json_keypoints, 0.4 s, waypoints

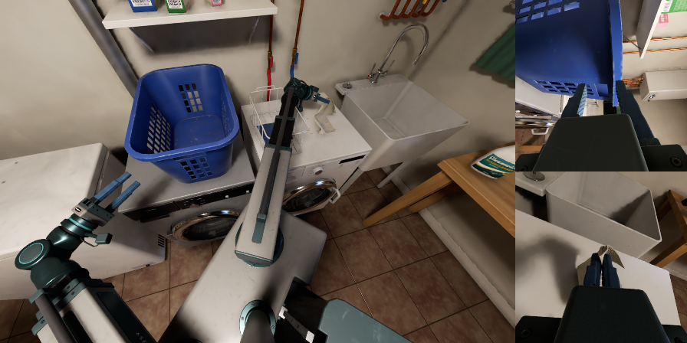R 86 -968 134, -64 -63 -45, -77 58 28, 3. L 472 -107 233, 4 -100 -4, 1 -3 100, 40. Camera -4 -63 691, 28 -49 -83, -87 -50 0
{"right": {"points": [162.3, -892.7, 188.0, 94.7, -974.6, 131.0, 77.3, -961.5, 137.3]}, "left": {"points": [466.6, 12.9, 237.7, 471.8, -108.0, 263.3, 471.3, -105.9, 203.6]}}

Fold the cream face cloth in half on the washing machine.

{"right": {"points": [174.0, -909.0, 176.4, 113.1, -984.6, 104.7, 92.3, -975.4, 117.3]}, "left": {"points": [466.7, 12.9, 237.5, 471.9, -108.0, 263.2, 471.4, -105.9, 203.6]}}
